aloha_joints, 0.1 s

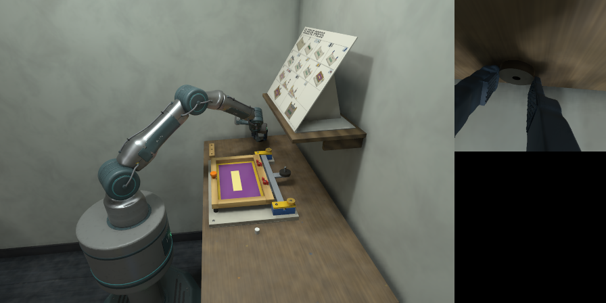R joints -32 51 71 52 39 -77, 635 529 822, 12 66 -74, -96 27 9, 44. Torso joints 23. Base. Camera 404 -854 1491, 4 88 -48, 100 -7 -6
[-0.566, 0.886, 1.246, 0.913, 0.675, -1.336, 0.49, 0.023, 0.000, 0.000, 0.000]

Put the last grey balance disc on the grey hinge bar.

[-0.564, 0.876, 1.245, 0.903, 0.682, -1.325, 0.44, 0.023, 0.000, 0.000, 0.000]
